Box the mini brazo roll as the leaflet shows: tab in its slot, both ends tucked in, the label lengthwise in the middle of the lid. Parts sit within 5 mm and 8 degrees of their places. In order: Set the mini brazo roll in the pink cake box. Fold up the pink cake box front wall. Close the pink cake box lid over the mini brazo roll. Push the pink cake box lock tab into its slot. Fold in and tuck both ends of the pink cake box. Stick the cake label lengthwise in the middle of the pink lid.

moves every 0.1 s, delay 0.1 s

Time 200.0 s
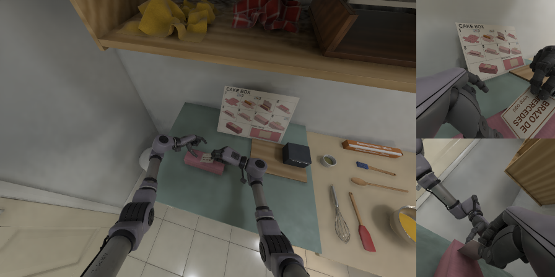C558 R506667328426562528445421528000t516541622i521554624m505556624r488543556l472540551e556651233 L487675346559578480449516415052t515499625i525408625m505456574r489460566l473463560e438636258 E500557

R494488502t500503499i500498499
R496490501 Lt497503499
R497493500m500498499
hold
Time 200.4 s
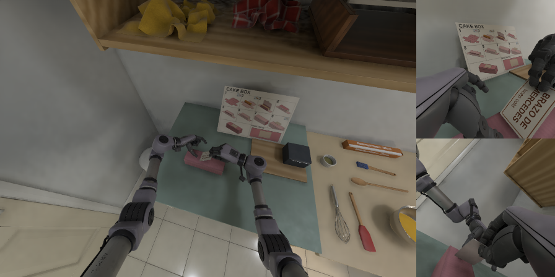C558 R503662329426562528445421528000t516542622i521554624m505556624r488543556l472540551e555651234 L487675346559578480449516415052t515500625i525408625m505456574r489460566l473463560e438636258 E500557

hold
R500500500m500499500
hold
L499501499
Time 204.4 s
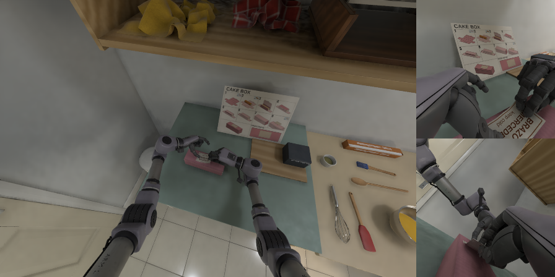C558 R502674330426562527444421525000t516541622i521554624m505555624r488543556l472540551e554649237 L491675344558579479448516416052t515499624i525408625m505456574r489460566l473463560e441637257 E500557

R500499500t500501500i500499500
R499499500t500500499i500499500 Lt498500501
R498498500t500499500i500501500m500501500
R498498501
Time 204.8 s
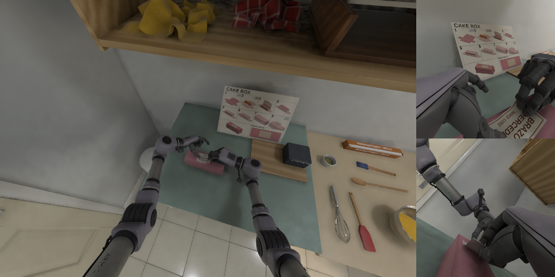C558 R502673330426562527444421525000t516541623i521554624m505555624r488543556l472540551e554649237 L491675345558579479448516416052t517499624i525408625m505456574r489460566l473463560e441637257 E500557

R498499500t500499500i500502500m500502500 Lt497500500
R499499500t499497500i500503500m500503500 Lt496500500
Rt499497500
Rt499497500
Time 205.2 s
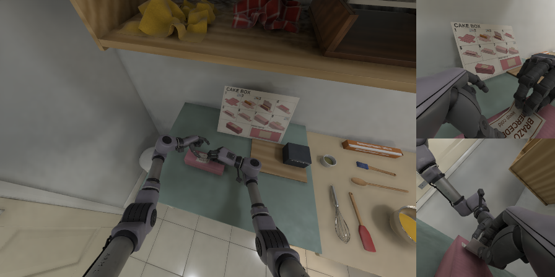C558 R501673330426562527444421525003t516539623i521557624m505558624r488543556l472540551e553649237 L491675345558579479448516416052t517499625i525408625m505456574r489460566l473463560e441637257 E500557

Lt496500499
Lt495500499
hold
hold
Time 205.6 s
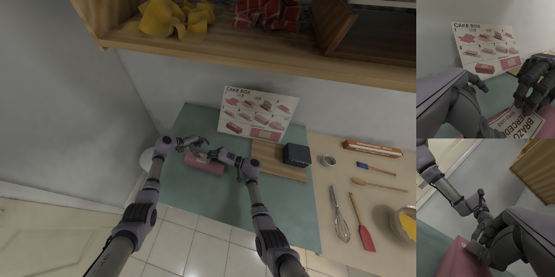C558 R501672330426562527444421525006t516537623i521558624m505559624r488543556l472540551e553649237 L491675344558579479448516416052t516499624i525408625m505456574r489460566l473463560e441637257 E500557

R499500500t500498500i500502500m500502500 Lt495500500
R499499500t500493501i501506501m500505501r500499504l500499503
R499499500t499490501i501506501m500505501r500499505l500499504
Rt499490501i500505501m500504501r500499505l500499504
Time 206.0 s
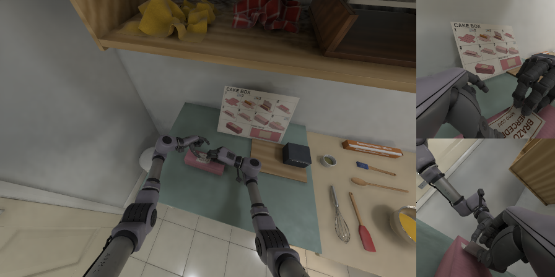C558 R501672330426562527443421525014t516533623i522562625m505562625r488542558l472539553e553649237 L491675345558579479448516416052t516499624i525408625m505456574r489460566l473463560e441637257 E500557

Rt499492501r500499505l500499505 Lt494500499
R502502499r500499505
R504502499r500499504l500499503
R504501498 Lt494499500
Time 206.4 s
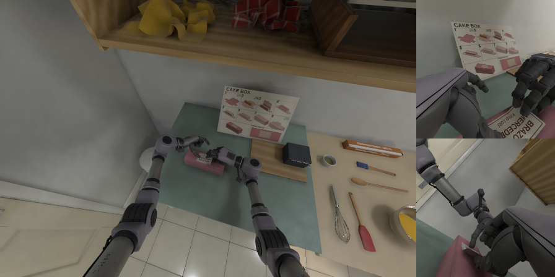C558 R501673330426562527444421525026t515524624i522565626m505565625r489541565l473538558e553649237 L491675344558579479448515416052t516499624i525408625m505456574r489460566l473463560e441637257 E500557

Rt500500501
R503500499
Rt500501500
hold
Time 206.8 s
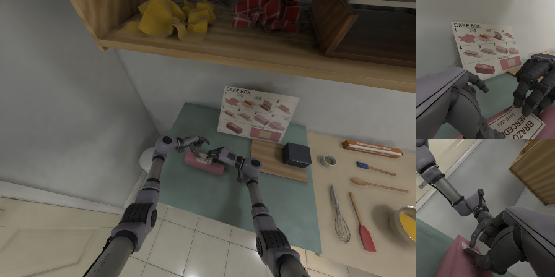C558 R505675326426562528444421525025t515525625i522565626m505565625r489540566l473538559e556652232 L494678340558579479448515416052t515499624i525408625m505456574r489460566l473463560e444640253 E500557

R501500500499500499500t500501500
R500499500498500495500t500502500
R498498500496500490500 Lt494500500
R497498500495500486500t499502499
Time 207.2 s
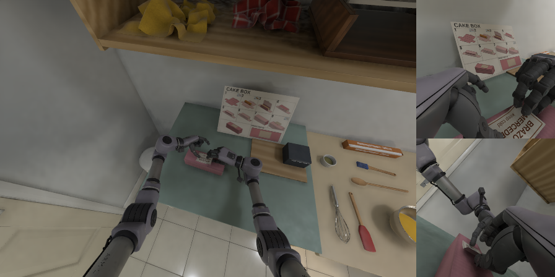C558 R502673330429566526440425527023t515526625i522565626m505565625r489540566l473538559e554649237 L491675344558579479448515416052t515499624i525408625m505456574r489460566l473463560e441637257 E500557

R498499500495500485500
R498499500495500485500
R498499501495500485500 Lt493499499
R498500501495500486500
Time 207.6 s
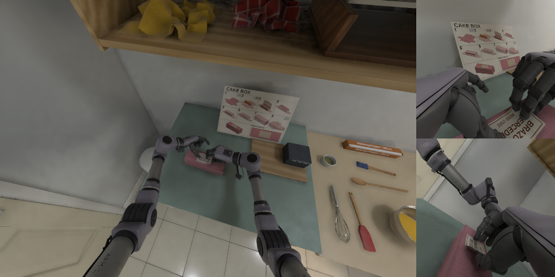C558 R502673330447582520424443532022t514528624i522565626m505565625r489540566l473538559e554649237 L491675344558579479448515416052t515499625i525408625m505456574r489460566l473463560e441637257 E500557

R498500500496500488500t501500500
R499499500498500493500
R500500500
hold
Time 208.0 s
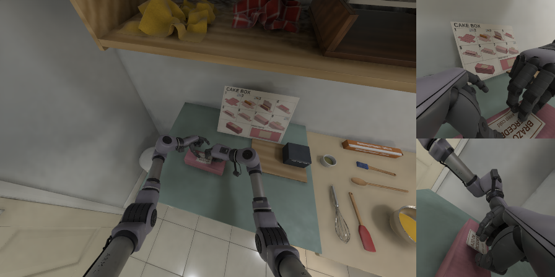C558 R501673330459590517417456535022t515528624i522565626m505565625r489540566l473538559e553648239 L491675344558579479448515416052t515499624i525408625m505456574r489460566l473463560e441637257 E500557

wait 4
R500500499 Lt494499500
hold
hold
hold
R502500499
